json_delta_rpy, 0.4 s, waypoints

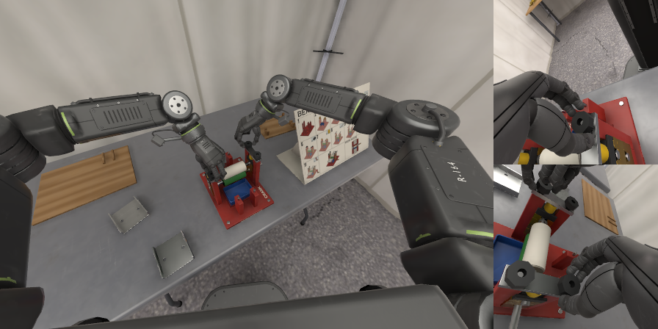R 561 -54 928, 0 -2 -100, 0 100 -2, 24, tips 12 21 105, 20 58 105, 5 58 105, -9 33 55, -18 33 50. L 440 67 928, 0 1 -100, 66 75 0, 30, tips 12 -18 104, 20 -61 105, 5 -61 105, -8 -34 55, -17 -33 50. Base. Camera 131 -8 1331, 64 -6 -77, -9 -100 0

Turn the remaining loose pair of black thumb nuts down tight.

{"right": {"position": {"x": -0.8, "y": 2.2, "z": 0.5}, "rotation": {"roll": 1.2, "pitch": -0.2, "yaw": -4.3}, "grip": 0.07, "thumb": {"thumb_x": 1.4, "thumb_y": 18.2, "thumb_z": -5.6}, "index": {"index_x": -1.1, "index_y": -8.6, "index_z": -2.0}, "middle": {"middle_x": 0.0, "middle_y": -7.7, "middle_z": -2.9}, "ring": {"ring_x": 0.0, "ring_y": 1.0, "ring_z": -2.0}, "little": {"little_x": 1.0, "little_y": 0.0, "little_z": -2.0}}, "left": {"position": {"x": 0.1, "y": 0.8, "z": -0.1}, "rotation": {"roll": -0.1, "pitch": 0.0, "yaw": 0.0}, "thumb": {"thumb_x": 0.3, "thumb_y": 0.1, "thumb_z": -0.3}, "index": {"index_x": 0.0, "index_y": -0.1, "index_z": 0.0}, "middle": {"middle_x": -0.1, "middle_y": 0.6, "middle_z": -0.1}, "little": {"little_x": -0.7, "little_y": -0.1, "little_z": -0.6}}, "base": {"forward": 0.0, "left": -0.1, "turn_left": 0.0}}
